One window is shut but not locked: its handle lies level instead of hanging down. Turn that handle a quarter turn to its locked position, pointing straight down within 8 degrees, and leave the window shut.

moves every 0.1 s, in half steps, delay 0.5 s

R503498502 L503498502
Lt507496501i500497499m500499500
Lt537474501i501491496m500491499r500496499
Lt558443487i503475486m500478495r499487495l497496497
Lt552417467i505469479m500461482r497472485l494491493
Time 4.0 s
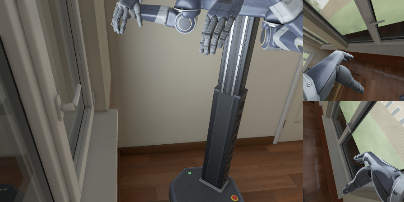C532 R478568502500600500437500422096t515488623i521606624m504606625r487607622l472604602e472565580 L544559423500600500563500578097t515512623i521394624m504394625r487393622l472396602e617556419

Lt512410453i505469475m500464479r495469480l490484486
Lt487436463m500480487l491484485
Lt479467481i501494493m500491492r498488489l493487486
Lt487489495m501496496l497494493
Lt492495498i500499499l498496495
L488506504497504505500i500500499r500499499l499498497
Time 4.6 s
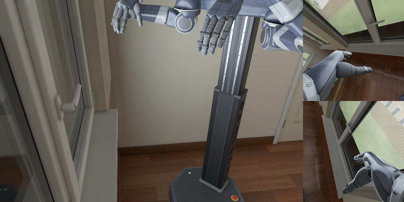C532 R478568502500600500437500422096t515488623i521606624m504606625r487607622l472604602e472565581 L543559423500600500563499578076t573463613i524373613m504371620r486380616l470394601e616556419

L462518505493508510500t497498499m500499499e498504499
L437528507488512516500i500499498l499498497e498506499
L420534510485516521500e485522497
L413538509484518523500l500498497
L409540507483518525500
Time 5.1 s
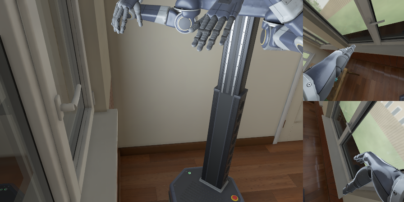C532 R478568502500600500437500422096t515488623i521606624m504606625r487607622l472604602e472565581 L543559423500600500563499578031t559398576i526359600m504347603r483356598l461379588e617556419

L410542503483518525500t501500500l500498497e462562498
L411542501482520526500e468562500
L411542498482520526500
L413544495482520526500t497499500
L415544492482520526500
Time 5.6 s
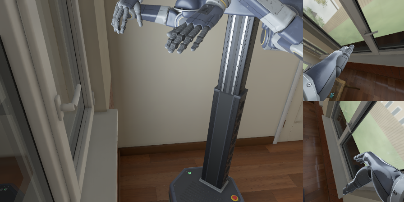C532 R478568502500600500437500422096t515488623i521606624m504606625r487607622l472604602e472565580 L525567424485598490571518568030t556396575i527357597m505346602r483355598l460379588e613561419

L415544489482520526500
L414542486480518528500t501500500e475560514
L417542483480518528500t501500500e476556517
L424542483483518525500e473554520
L434538483484518523500t501500500e472550522
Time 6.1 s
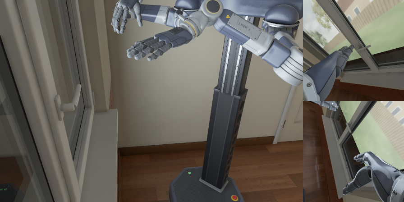C532 R478568502500600500437500422096t515488623i521606624m504606625r487607622l472604602e472565580 L498578423461590479575544550031t557397575i527357597m505346602r483355598l461380588e605577419

L446532484486514520500t500500499e472542522
L457526484490510515500t501500500
L475516490493506510500t499500500
L492504497
hold
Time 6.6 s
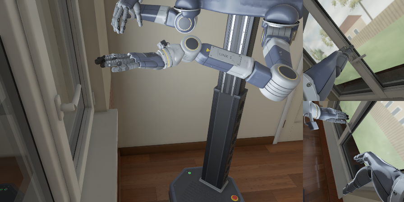C532 R478568502500600500437500422096t515488623i521606624m504606625r487607622l472604602e472564581 L474590418438574474569568527030t556396575i527357597m505346602r483355598l461379588e598592423

hold
Lt498499500
Lt500499500
Lt501500500
L507498500t501500500
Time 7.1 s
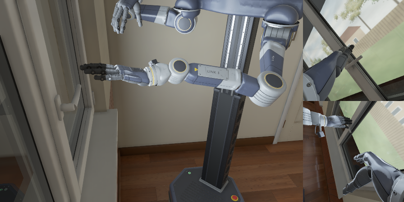C532 R478568502500600500437500422096t515488623i521606624m504606625r487607622l472604602e472565580 L463595415428564474563577515031t557397574i527357597m505346602r483355598l461379588e593599427

Lt501500500
hold
Lt501500500
Lt499500500
L500500500
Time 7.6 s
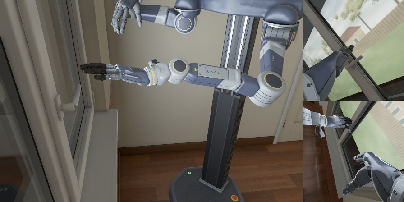C532 R478568502500600500437500422096t515488623i521606624m504606625r487607622l472604602e472565580 L463595415428564474562577515030t556396574i527357597m505346602r483355598l461379588e593599427

L487510501t499500500
L472524502
L460538504
L460548504
L470550501
L482544497497502500500
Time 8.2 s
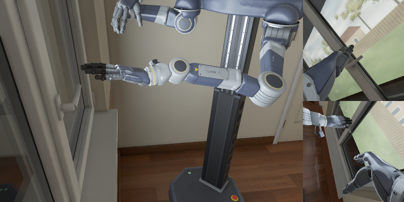C532 R478568502500600500437500422096t515488623i521606624m504606625r487607622l472604602e472565580 L463595415428564474562577515030t556396574i527357597m505346602r483355598l461379588e593599427

L497536493491504496500
L508530486481504492500
L512532476473504486500
L512542472469504481500i502502503
L511548466467502477500i503505507m500503503r500501501
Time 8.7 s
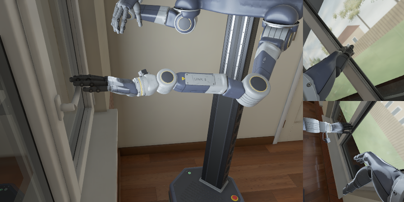C532 R478568502500600500437500422096t515488623i521606624m504606625r487607622l472604602e472565580 L453606415428564474563576515030t556396574i527357597m505346602r483355598l461379588e584604434

L509546463467502477500m501504504
L509542460468500475500i503508510m501504505r500503503
L512534459467498474500i503509512m501503504l499498497
L514530459467496474500i504509512r501503504
L514530456468496473500i504510513m501504505r501503504
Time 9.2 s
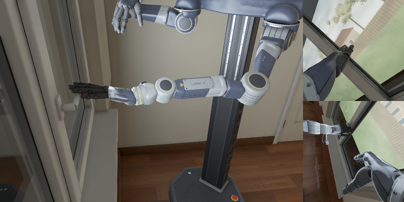C532 R479568503500600500437500422096t515488623i521606624m504606625r487607622l472604602e472565580 L453613411431564465569573498035t556396574i525350588m504344598r482353596l461379588e584601433

L517526455468494473500i504511514m501504506r501504504
L517522455467492474500i504511514m501505506r501504504
L520520455467490474500i503512514m500506507r501504504
L521516456467488474500i503513514
L522512455466486476500i502513514e479448509
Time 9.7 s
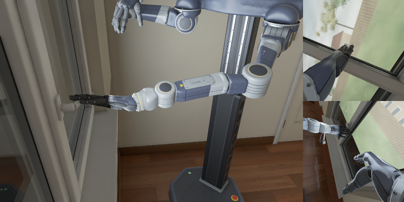C532 R479568503500600500437500422096t515488623i521606624m504606625r487607622l472604602e472565580 L456618403441561447579557476035t556396574i526350588m504344598r482353595l460379588e584593430

L526510452466486476500i502513514r500501502
L527506451466486479500i502514514r500501501
R505500496 L529504449465484480500
L529500449465484480500i502513513r500501500
L530496448465482480500i502513513m500501501r500500501l500498497
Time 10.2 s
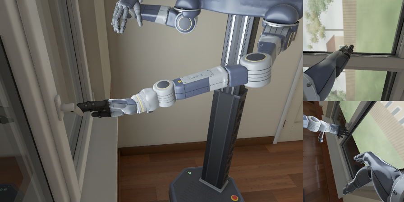C532 R478568503500600500437500422096t515488623i521606624m504606625r487607622l472604602e472565580 L459619395452552429588533465031t556396574i527354594m504347603r483356598l460379588e582583430

L532494447464482482500r500501501
L532490447464482485500i502514513r500499499l500498497
L531488449468482487500m500500501l500498496
L530488450472482488500e486512512
L531488453475484490500i502517516m500501501r500499499l499498496
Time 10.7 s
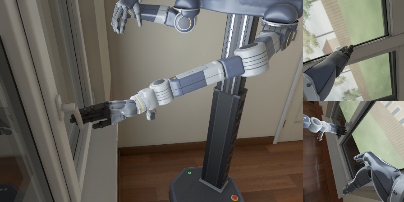C532 R478568503500600500437500422096t515488623i521606624m504606625r487607622l472604602e472564580 L462617388465533413593508465030t556396574i527355596m504348604r483357599l460379588e578575432

L530488458481486492500i502518516m500504504l499498496
L528490461485486494500i502518516m501506506l499498496
L529490462488486496500i502518516m501507507l499498495
Li502517515m500502501l500499498
L530492465i502516514m500501500
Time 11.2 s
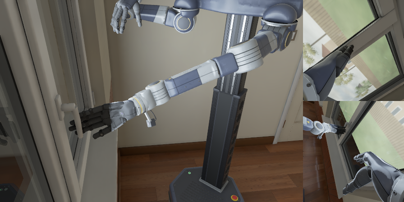C532 R478569503500600500437500422096t515488623i521606624m504606625r487607622l472604602e472564580 L464614382475511404596488474032t556396574i527354594m504345601r483356598l461378587e575575435

Lm500501499l500501500
Li502517515m500501499
L529492469m500501499l499499498
L528494485m500501499
L524494507i501516515m500501498l499498497
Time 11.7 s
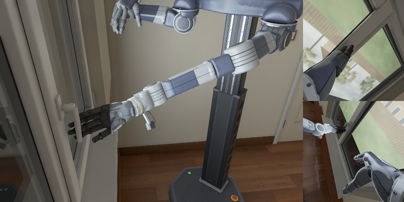C532 R477569503500600500437500422096t515488623i521606624m504606625r487607622l472604602e472564580 L464613381479502402596482479030t556396574i527357597m505348604r483355598l460378586e573575436

L529492532m500499496
L535490554i501514512m500498496e508478496
L547488565i500511509m500499499e514468490
L553490577i499493494m500502503e519466487
R497500505 L560488574i499488490m500501502e527468482
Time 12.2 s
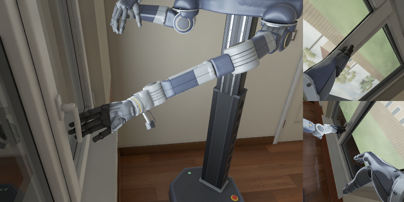C532 R477569503500600500437500422096t515488623i521606624m504606625r487607622l472604602e472564580 L465612382480501402596482480029t556396574i527358598m504348604r483355598l460380588e573575436

L565488563i499487489e530470482
L566488549i499492493m500499499
L559490537i500495494
L552492524i500498498
L537492517i500500499
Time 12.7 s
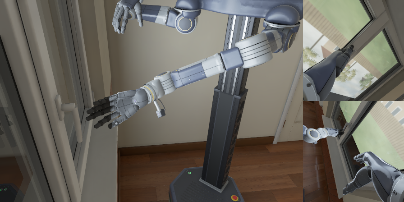C532 R479568503500600500437500422096t515488623i521606624m504606625r487607622l472604602e472565580 L476610398482501402597482482024t556396574i527369609m504348602r483355598l460380588e578568433

L519496511i500501500
Li500499498
hold
hold
Li500499499
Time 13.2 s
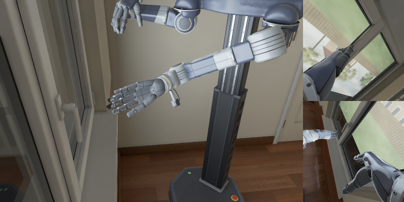C532 R478568502500600500437500422096t515488623i521606624m504606625r487607622l472604602e472565580 L490608409482501402597481483029t556396574i527358599m504347602r483355598l460379588e586561428

hold
hold
hold
hold
hold
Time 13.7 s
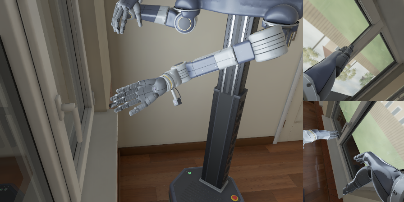C532 R478568502500600500437500422096t515488623i521606624m504606625r487607622l472604602e472565580 L491608411483501401597481483030t556396574i527357597m504347602r483355598l460379588e586561428

hold
hold
hold
hold
hold
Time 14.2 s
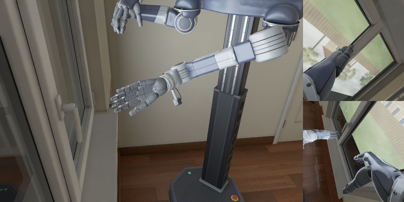C532 R478568502500600500437500422096t515488623i521606624m504606625r487607622l472604602e472565580 L491608410483501401597481483030t556396574i527357597m504347602r483355598l460379588e586561428

hold
Ll500498497
hold
hold
